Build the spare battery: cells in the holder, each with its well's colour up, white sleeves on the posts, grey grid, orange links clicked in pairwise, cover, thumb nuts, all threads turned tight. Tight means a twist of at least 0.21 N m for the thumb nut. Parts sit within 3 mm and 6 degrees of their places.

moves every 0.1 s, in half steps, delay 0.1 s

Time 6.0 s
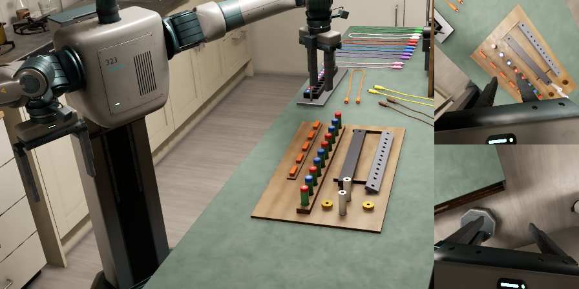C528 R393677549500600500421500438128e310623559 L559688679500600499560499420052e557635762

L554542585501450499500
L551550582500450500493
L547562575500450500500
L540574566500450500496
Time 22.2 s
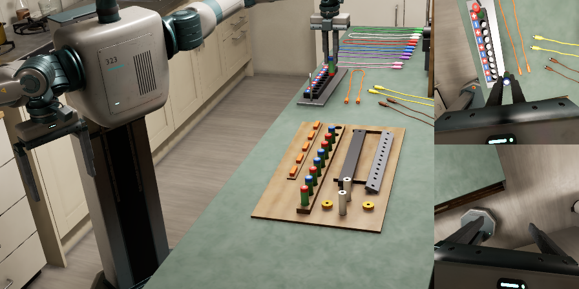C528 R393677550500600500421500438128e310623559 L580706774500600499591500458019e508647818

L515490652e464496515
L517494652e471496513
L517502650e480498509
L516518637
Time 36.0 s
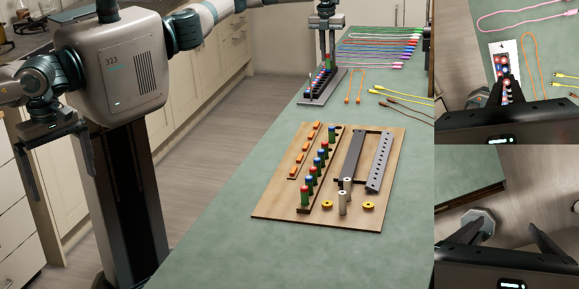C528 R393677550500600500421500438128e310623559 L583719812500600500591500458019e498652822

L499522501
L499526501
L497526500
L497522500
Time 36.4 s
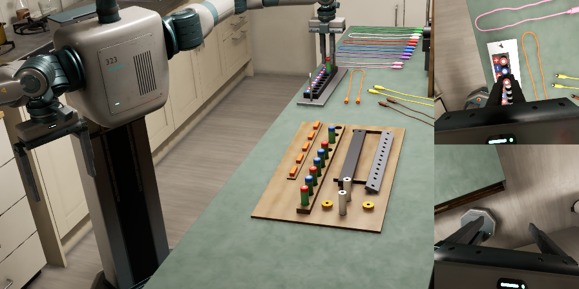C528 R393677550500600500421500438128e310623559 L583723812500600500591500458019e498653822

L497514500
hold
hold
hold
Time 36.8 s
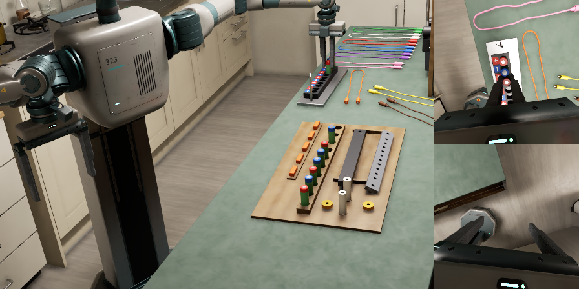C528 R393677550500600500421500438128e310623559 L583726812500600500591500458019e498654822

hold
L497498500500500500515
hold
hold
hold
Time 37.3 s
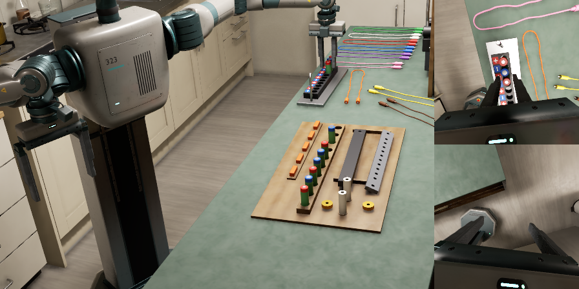C528 R393677550500600500421500438128e310623559 L583726812500600500591500458034e498654822

L499490501
L499476501
L497454497e503492500
L496432490e503488500
L492422470
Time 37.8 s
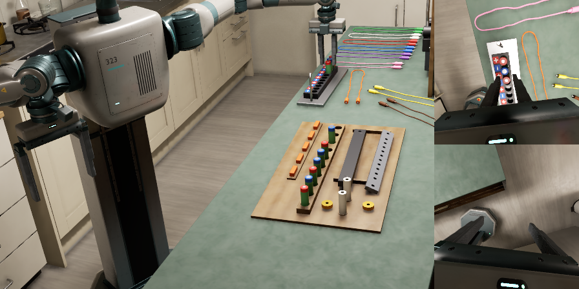C528 R393677550500600500421500438128e310623559 L583722812500600500591500458034e499653822

L489422439
L484436407
L480452379e518494493
L479468363
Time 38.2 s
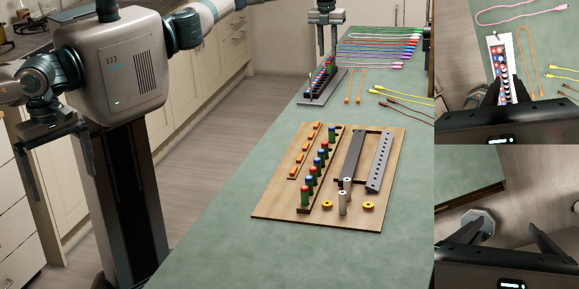C528 R393677550500600500421500438128e310623559 L581711802500600500591500458034e499650822

L477480353
L477488351
L475492349e552498475
L475492349e560502469
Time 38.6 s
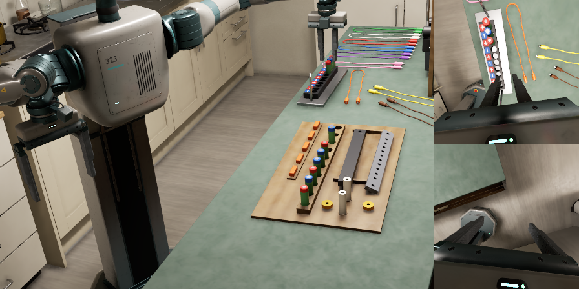C528 R393677550500600500421500438128e310622559 L578708779500600501591500458034e503649820

L475494349
L474492348
L474494348
L475494349
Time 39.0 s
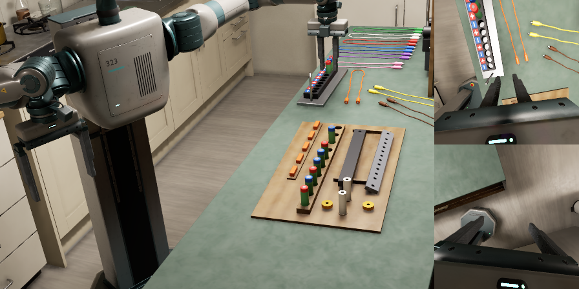C528 R393677550500600500421500438128e310624559 L575707755500600501591500458034e513649815

L475494349
L475494349
L475494349
L475494349
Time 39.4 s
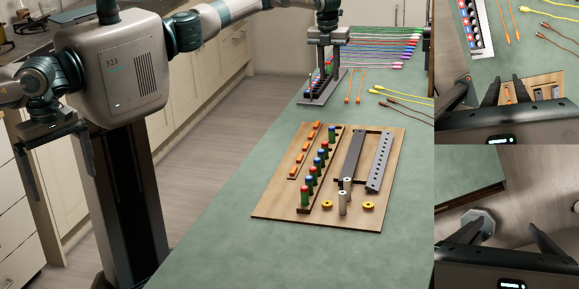C528 R393677550500600500421500438128e310624559 L572706731500600501591500458034e527647805

L475494349
L475494349
L475496349e587492384
L477502351e579490377
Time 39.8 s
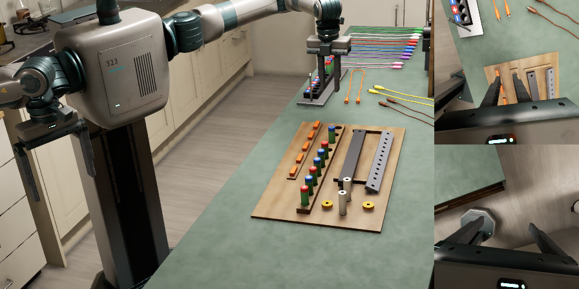C528 R393677549500600500421500438128e310624559 L568705708500600501591500458034e541647790

Re500492500 L477510353e575488375
L477528368
L482544391
L487552424
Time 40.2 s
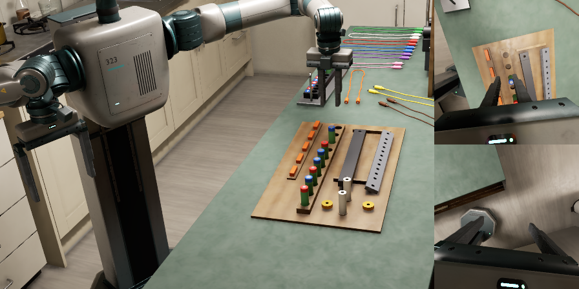C528 R393677549500600500421500438128e310623559 L565708685500600501591500458034e554645771

L491554458
L495542482
hold
L499510499
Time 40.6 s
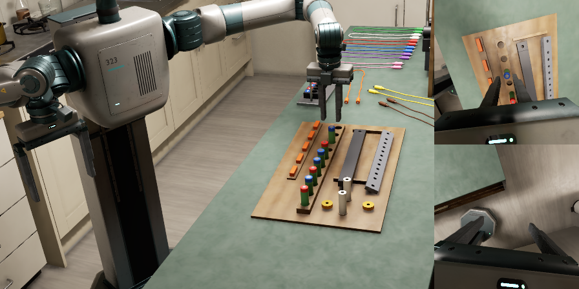C528 R393677549500600500421500438128e310623559 L564716677500600501591500458034e558647762

hold
hold
hold
hold
L499510501
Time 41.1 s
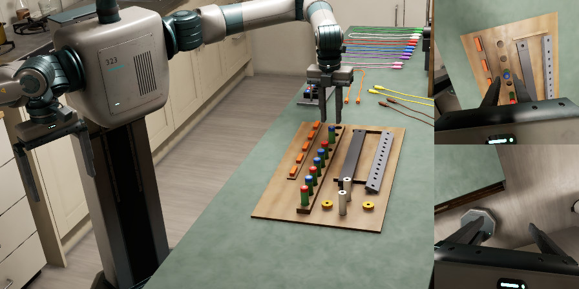C528 R393677549500600500421500438128e310623559 L564717677500600500591500458034e558647762

L499524501
L499542501
L499550501
L499548501
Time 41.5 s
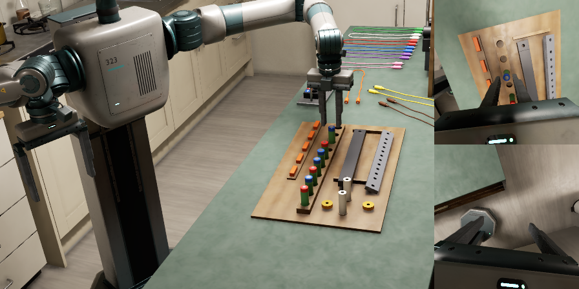C528 R393677549500600500421500438128e310623559 L564721677500600500591500458034e558648762

L499538501
L499524501
hold
hold
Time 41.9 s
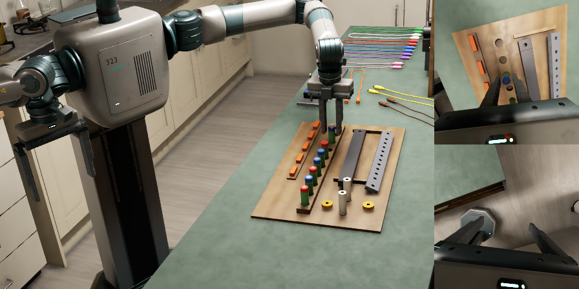C528 R393677549500600500421500438128e310623559 L564727677500600500591500458034e558650761

L499498501500500500465
hold
hold
hold
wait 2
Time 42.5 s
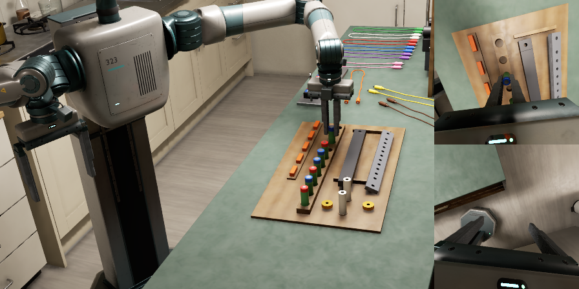C528 R393677549500600500421500438128e310623559 L564727677500600500591500458019e558650761

L499484501
L499466501
L500444511
L502428527
L506424558
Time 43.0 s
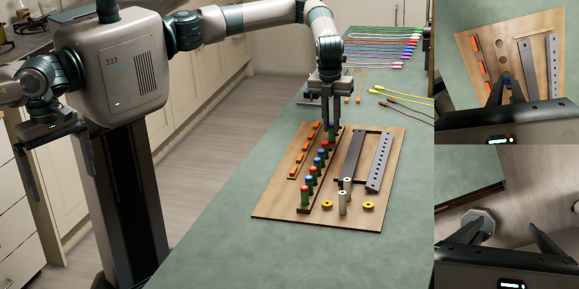C528 R393677549500600500421500438128e310623559 L564724677500600500591500458019e558649762

L508430590
L513446620
L514460638
L516474648
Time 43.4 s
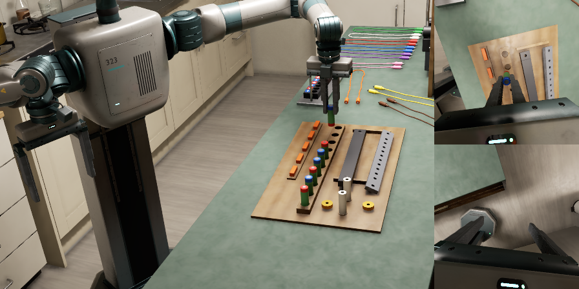C528 R393677549500600500421500438128e310623559 L566713689500600500591500458019e553647773

L516482651500500500500
Re504498498 L517486652e412506609
L516488651
L516488651
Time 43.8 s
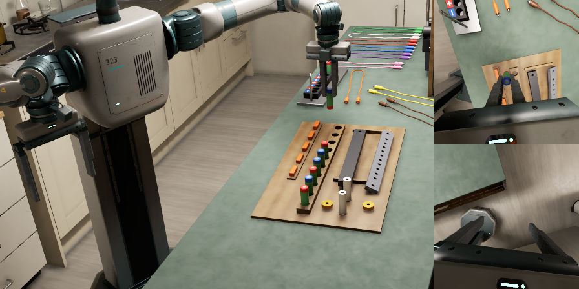C528 R393677550500600500421500438128e310623559 L568709712500600499591500458019e540646792

L515490652
L516488654
L516488654e411508567
L516488654e415508560
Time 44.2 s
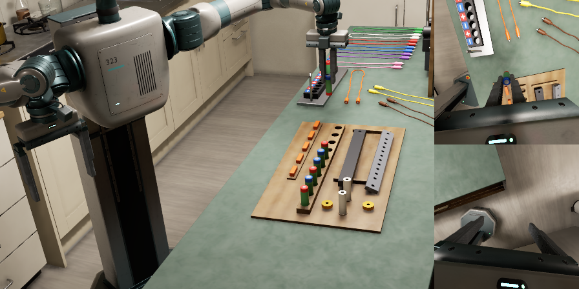C528 R393677550500600500421500438128e310622559 L571708733500600499591500458019e525647807

L515488652e420506551
L515488652e423508546
Re503506497 L516488651
L516490651
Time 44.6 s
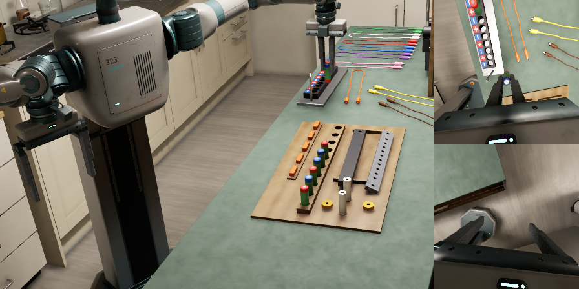C528 R393677550500600500421500438128e310622559 L574706760500600499591500458019e511648816

L516492654
L517494652
L516502651
L514518638
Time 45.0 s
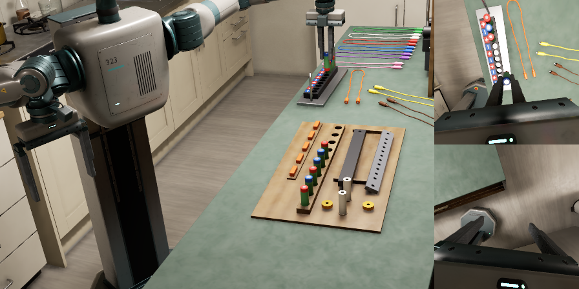C528 R393677550500600500421500438128e310623559 L577705784499600499591500458019e502649821

L511536619
L508548585e483514506
L504554554
L502552527
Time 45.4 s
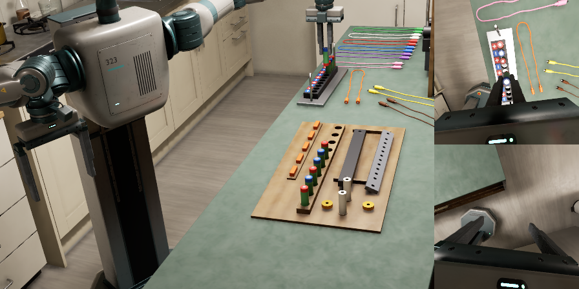C528 R393677550500600500421500438128e310623559 L580710803499600499591500458019e497649823

L500544511
L499528504
L499514501
hold
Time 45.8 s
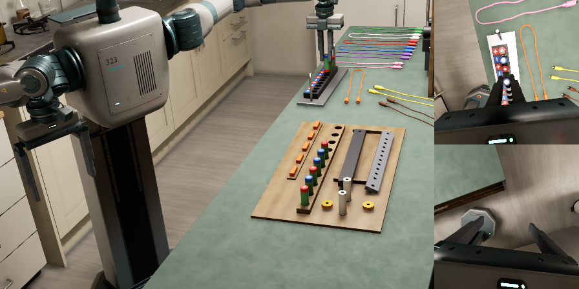C528 R393677550500600500421500438128e310623559 L580717806500600500591500458019e497651823

L497500500
hold
L497498500
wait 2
L496502502
L496508502
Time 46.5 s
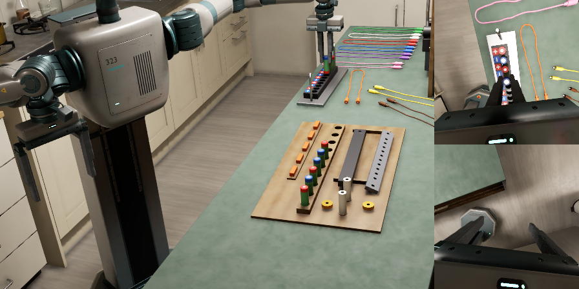C528 R393677550500600500421500438128e310623559 L580718806500600500591500458019e497652823

L496514502
L497518500
L497522500
L497524500e501516499
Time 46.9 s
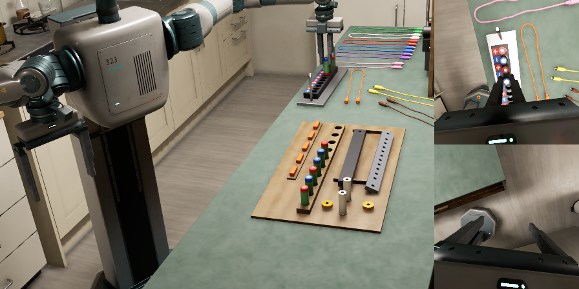C528 R393677550500600500421500438128e310623559 L580721807500600500591500458019e497652823

L497524500e501516499
L497522500
L497516500
hold
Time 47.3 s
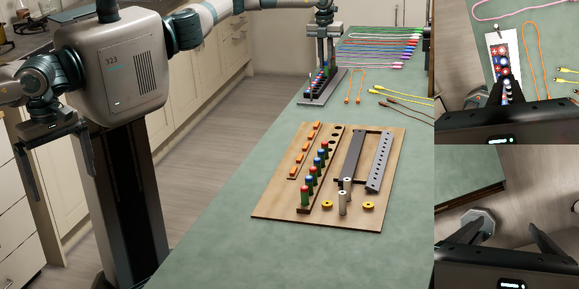C528 R393677550500600500421500438128e310623559 L580725806500600500591500458019e497654823

hold
hold
L499498501500500500515
hold
